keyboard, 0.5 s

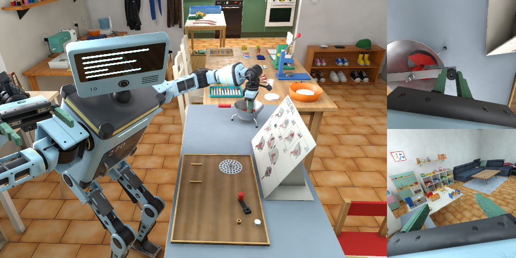R -352 330 563, 75 17 -64, -63 -9 -77, 110. L 287 702 1367, 0 100 1, -41 1 -91, 22. Base. Camera 823, -1 51 86, 100 3 0

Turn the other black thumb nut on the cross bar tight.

L> d1 e60 x6
